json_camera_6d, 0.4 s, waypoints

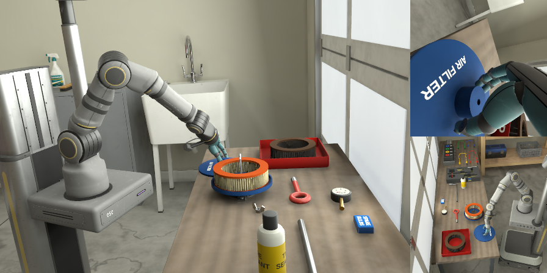R 65 89 1392, 48 85 20, 10 -28 96, 59, tips 13 4 104, 18 75 106, 3 75 105. Base. Camera 495, -8 -96 -27
{"arm": {"position": [0.065, 0.089, 1.392], "rotation": [-0.873, 0.437, 0.215, 0.096, -0.280, 0.955], "gripper": 0.059, "thumb": [0.013, 0.004, 0.104], "index": [0.018, 0.075, 0.106], "middle": [0.003, 0.075, 0.105]}, "base": [0.000, 0.000, 0.000]}

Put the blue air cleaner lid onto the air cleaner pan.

{"arm": {"position": [0.065, 0.089, 1.393], "rotation": [-0.873, 0.438, 0.215, 0.095, -0.280, 0.955], "gripper": 0.047, "thumb": [0.013, 0.010, 0.104], "index": [0.018, 0.071, 0.106], "middle": [0.003, 0.069, 0.105]}, "base": [0.000, 0.000, 0.000]}
